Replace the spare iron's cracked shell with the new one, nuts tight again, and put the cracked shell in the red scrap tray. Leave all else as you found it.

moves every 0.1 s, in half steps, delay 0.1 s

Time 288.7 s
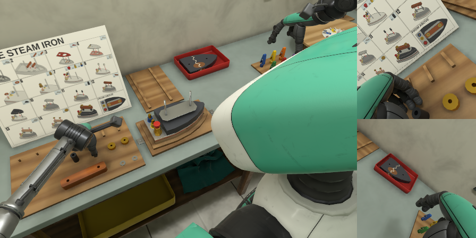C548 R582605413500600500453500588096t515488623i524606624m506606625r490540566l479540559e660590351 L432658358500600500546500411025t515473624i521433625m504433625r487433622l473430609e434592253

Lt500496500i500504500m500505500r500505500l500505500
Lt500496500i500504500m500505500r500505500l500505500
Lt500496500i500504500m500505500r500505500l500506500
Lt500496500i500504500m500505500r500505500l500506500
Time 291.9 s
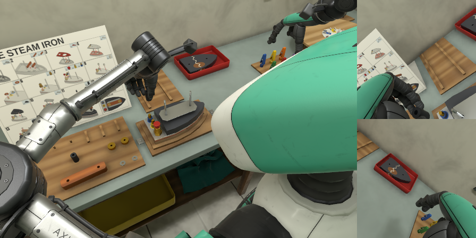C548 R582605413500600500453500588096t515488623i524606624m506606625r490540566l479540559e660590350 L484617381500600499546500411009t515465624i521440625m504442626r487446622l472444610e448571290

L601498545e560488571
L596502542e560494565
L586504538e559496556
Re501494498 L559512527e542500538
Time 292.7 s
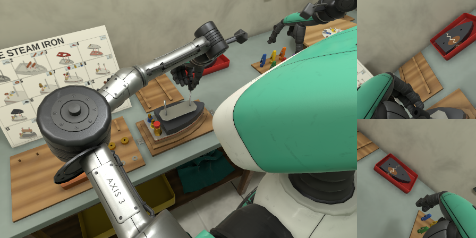C548 R582605413500600500453500588096t515488623i524606624m506606625r490540566l479540559e660590350 L510621393500600499546499411009t516465624i521440625m504442626r487446622l472444610e464570307

hold
L496504499506500502500
L495512496509500503500
L495512496
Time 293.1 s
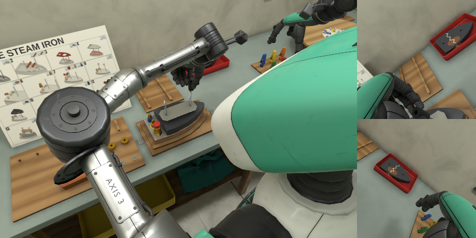C548 R582605413500600500453500588096t515488623i524606624m506606625r490540566l479540559e660590350 L510622393499600502546502411009t516465624i521440625m504442626r487446622l472444610e463570306

hold
L498502499t500491497i500506498m500504498
L499502497
L501500496
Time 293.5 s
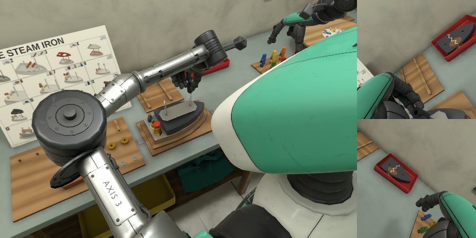C548 R582605413500600500453500588096t515488623i524606624m506606625r490540566l479540559e660590350 L509623392499600504546504411009t515465624i521440625m504442625r487446622l472444610e462571306

L503500497
L504500499
L504500501
L501500503
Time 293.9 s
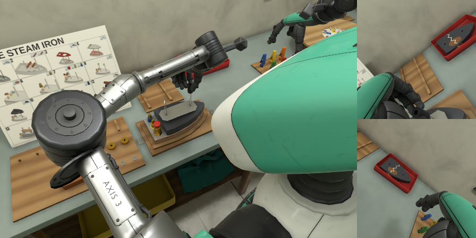C548 R582605413500600500453500588096t515488623i524606624m506606625r490540566l479540559e660590350 L510623392499600504546504411009t515465624i521441625m504442625r487446622l472444610e463571306

L499500504
hold
L497500501
L498502499
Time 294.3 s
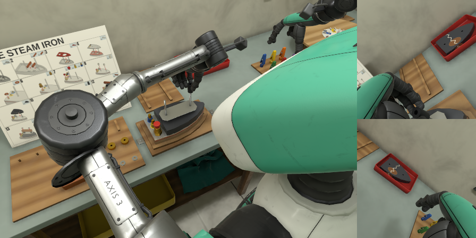C548 R582605413500600500453500588096t515488623i524606624m506606625r490540566l479540559e660590350 L510623393499600503546504411009t515465624i521441625m504442625r487446622l472444610e463571306

L499504497
L499504496
hold
L500500500
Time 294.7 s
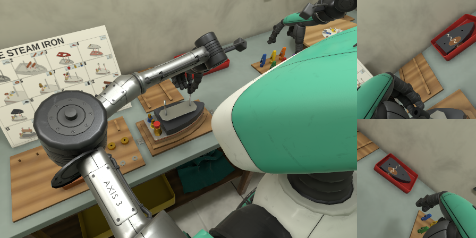C548 R582605413500600500453500588096t515488623i524606624m506606625r490540566l479540559e660590350 L510624392499600504546504411009t515465624i521441625m504442625r487446622l472444610e462571306

hold
L500502500
L501516498
L501532498
